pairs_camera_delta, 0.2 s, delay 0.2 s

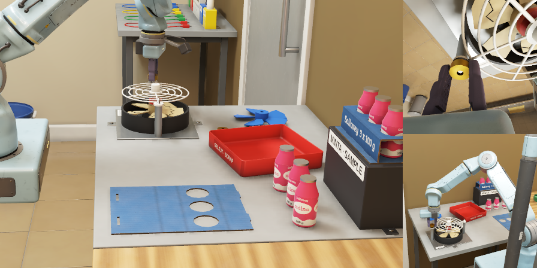R -130 -155 1782, -4 94 34, -12 33 -94, 25. Base. Camera 572, 4 -94 -34

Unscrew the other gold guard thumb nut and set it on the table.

position x=+0 y=-1 z=-4 rotation rx=+0.0 ry=+1.6 rz=+0.4 grip=+15 | base forward=+0 left=+0 turn_left=+0.0
